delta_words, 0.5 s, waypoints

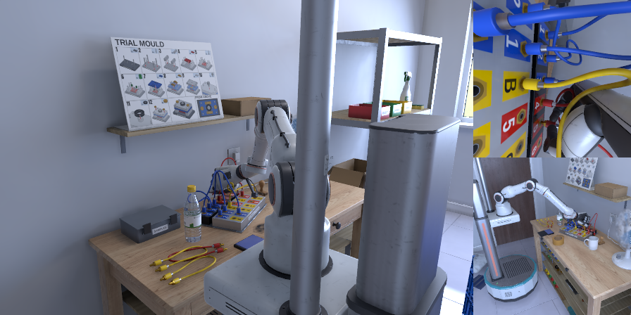R -66 576 1571, -7 63 78, -99 3 -11, 0, tips 22 53 155, 25 81 159, 9 64 88, -15 62 79, -32 59 72. Base. Camera 641, 0 25 97, 100 0 0

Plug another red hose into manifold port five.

R right 4 down 6 near 4 tipaway 0t507531480i508467476m500500500r500500499l501500500 B500500500
